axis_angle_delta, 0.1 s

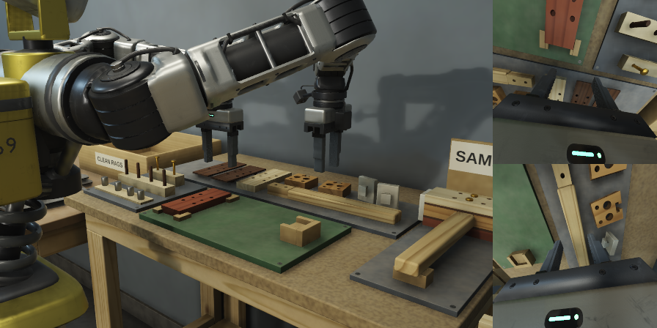R 531 -202 964, 0 0 -100, 100 3 0, 48. L 462 45 946, 0 -1 -100, 0 100 -1, 68. Base. Camera -303 -725 1220, 72 65 -26, 67 -75 -1

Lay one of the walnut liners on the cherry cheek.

right position: 0.0 0.0 0.0
left position: 4.9 2.0 0.3; rotation: 0.65 -0.27 -0.71 0.7
base: 0.0 0.0 0.0
